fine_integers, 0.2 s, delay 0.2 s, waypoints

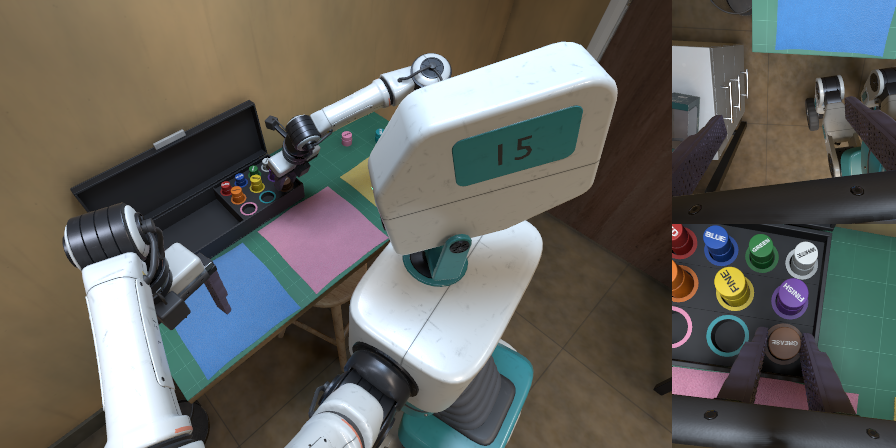R 569 -161 844, 41 -8 -91, -18 -98 0, 35. L 305 318 1067, 0 0 -100, 0 -100 0, 128. Base. Camera -20 366 1646, 38 -48 -79, -80 -60 -2
56866,-16074,84448,30147,-2789,6670,3538,30488,31789,106710,31411,8,7,12800,0,0,0

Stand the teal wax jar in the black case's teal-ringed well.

56741,-16523,87805,30137,-2837,6658,3540,30484,31781,106714,31412,7,7,12800,-21,-1,-3
